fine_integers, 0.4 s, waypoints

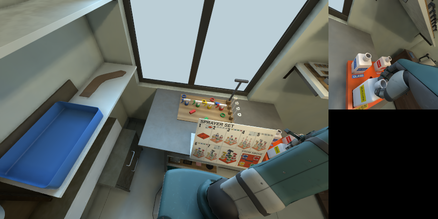R 401 -469 177, -6 2 -100, 61 -79 -5, 18, tips 15 30 124, 24 62 125, 6 63 125. Base. Camera 14 187 855, 60 11 -79, 19 -98 0
40069,-46872,17657,-29375,-9926,725,1755,1498,2980,12409,2400,6195,12515,604,6276,12537,0,0,0

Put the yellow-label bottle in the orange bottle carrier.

40129,-46975,16919,-29457,-9777,632,320,1567,4560,11920,2294,5496,12268,608,5494,12234,0,-1,0
